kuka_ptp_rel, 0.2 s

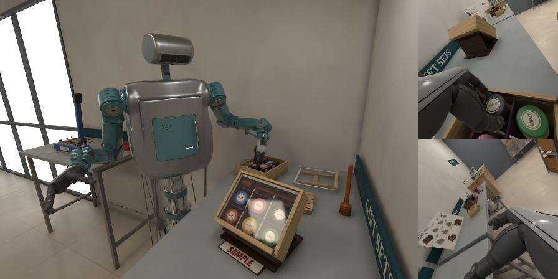R joints -34 3 34 142 32 -36 88, 349 -387 208, 90 41 -17, 35 -90 -27, 96, tips 15 -12 123, 21 106 124, 4 106 125. L joints -49 27 47 124 87 -72 -43, 181 390 74, -9 -23 -97, -89 45 -2, 30, tips 15 -14 124, 15 -74 125, 7 -44 64. Torso joints 402. Base. Camera 1029 -245 499, -88 39 -26, 42 91 -5

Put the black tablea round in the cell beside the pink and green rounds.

L: PTP_REL {A1 0.78, A2 -0.42, A3 -1.97, A4 -1.91, A5 -0.99, A6 1.05, A7 -1.74}
L: GRIP(14.4)
